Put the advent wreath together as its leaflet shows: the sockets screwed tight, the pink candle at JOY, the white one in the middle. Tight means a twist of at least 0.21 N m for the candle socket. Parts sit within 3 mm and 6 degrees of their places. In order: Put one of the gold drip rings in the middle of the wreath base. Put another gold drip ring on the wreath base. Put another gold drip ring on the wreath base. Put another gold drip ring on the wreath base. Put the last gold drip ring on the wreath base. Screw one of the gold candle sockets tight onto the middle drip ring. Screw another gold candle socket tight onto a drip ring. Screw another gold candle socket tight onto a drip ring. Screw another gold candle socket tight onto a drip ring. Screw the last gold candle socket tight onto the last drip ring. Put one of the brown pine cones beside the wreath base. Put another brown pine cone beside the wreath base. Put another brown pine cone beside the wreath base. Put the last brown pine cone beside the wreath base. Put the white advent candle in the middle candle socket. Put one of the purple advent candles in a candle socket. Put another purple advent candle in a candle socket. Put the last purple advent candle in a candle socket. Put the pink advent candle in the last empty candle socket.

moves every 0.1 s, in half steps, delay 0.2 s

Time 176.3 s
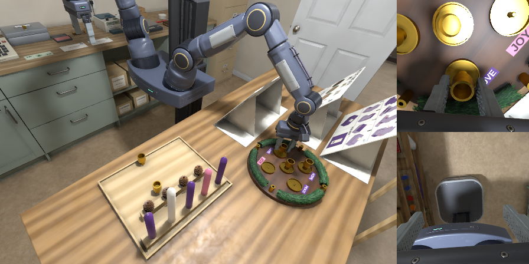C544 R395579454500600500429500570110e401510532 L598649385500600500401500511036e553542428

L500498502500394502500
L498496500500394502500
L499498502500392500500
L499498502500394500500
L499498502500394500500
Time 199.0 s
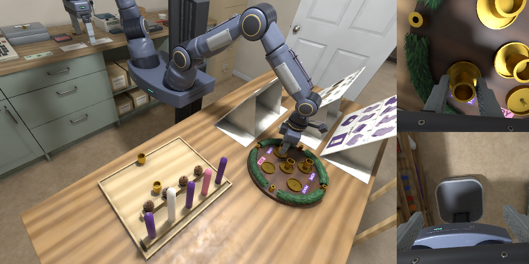C544 R395579454500600500429500570110e401510532 L599649385500600500470500405036e549542421

L499500502500394500500
L499500502500396500500
L500498502500396500500e491506486
L500498502500394500500
L499498502500400500500
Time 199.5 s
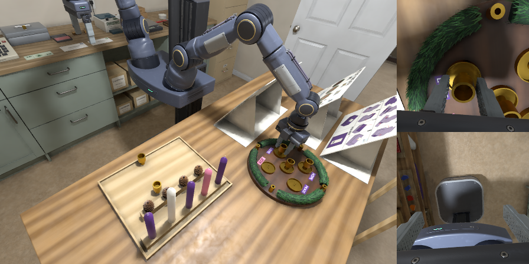C544 R395579454500600500429500570110e401510532 L598649385500600500561500421036e545542416

L499498502498438500500
L499498502498476500500
L500498502
hold
L500498502500500500486
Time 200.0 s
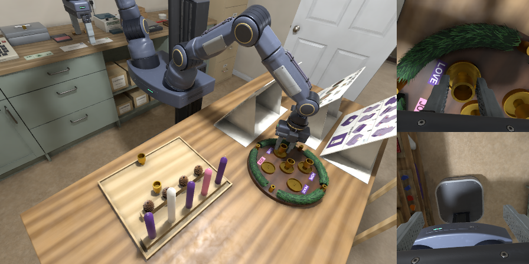C544 R395579454500600500429500570110e401510532 L598649385500600500594500467036e542543413

hold
hold
hold
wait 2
L500500502500508500493
L500500502500544500504
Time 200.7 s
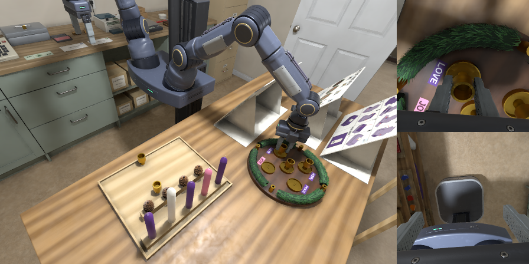C544 R395579454500600500429500570110e401510532 L598649385500600500594500467028e542543413

L500500502500584500500
L500500502500602500500
L500500502500604498500
L500500502500606498500
L500500502500608498500e518496523
